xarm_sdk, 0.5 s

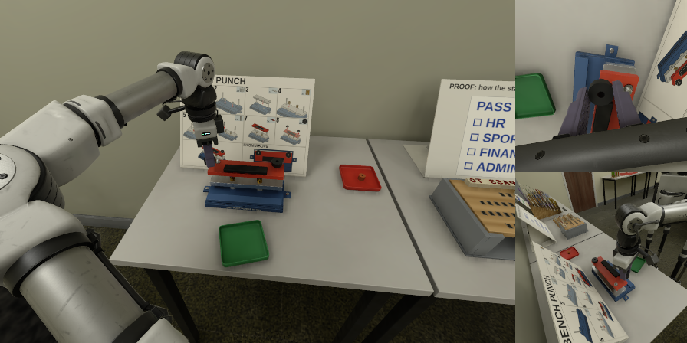R 750 174 136, 0 0 -100, 94 35 0, 29. Base. Head 5 40. Camera 255 7 515, 76 6 -64, 8 -100 0
arm.set_servo_cartesian([749.8, 173.8, 135.7, -179.9, 0.3, 110.7])
arm.set_gripper_position(227)
base.move(0.0, 0.0, 0.0)
head.move(4.6, 40.0)

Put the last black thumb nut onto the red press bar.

arm.set_servo_cartesian([792.8, 164.9, 153.6, -180.0, 0.5, 135.5])
arm.set_gripper_position(181)
base.move(0.0, 0.1, 0.0)
head.move(4.5, 40.0)
